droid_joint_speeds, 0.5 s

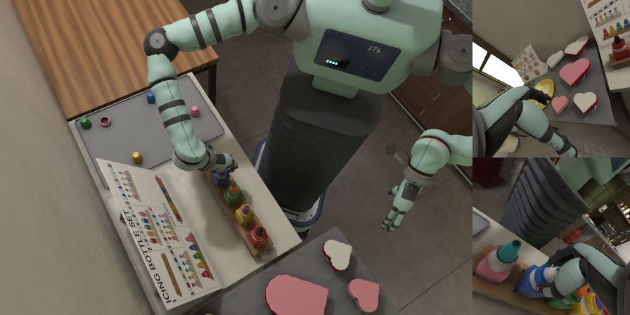R joints 49 68 -70 98 137 -79 -74, 355 -256 109, 0 -1 -100, -53 85 -1, 30, tips 13 17 105, 19 60 105, 4 59 105. L joints 71 79 -80 143 67 -87 117, 374 210 245, 0 0 -100, -100 0 0, 81, tips 13 10 103, 18 -89 104, 3 -90 105. Torso joints 344. Base. Camera 800 -135 1137, -44 -8 -90, -31 95 7

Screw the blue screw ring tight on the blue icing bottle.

[-0.25, 0.41, -0.08, 0.61, -1.38, 1.57, 1.79, 0.82, 0.000, 0.000, 0.000, 0.000, 0.000, 0.000, 0.000, 0.000, 0.000, 0.00, -0.01, 0.00, -0.01, 0.00, 0.00, 0.00, 0.00, 0.000, 0.000, 0.000, 0.000, 0.000, 0.000, 0.000, 0.000, 0.000, 0.000, 0.000, 0.000, 0.000]
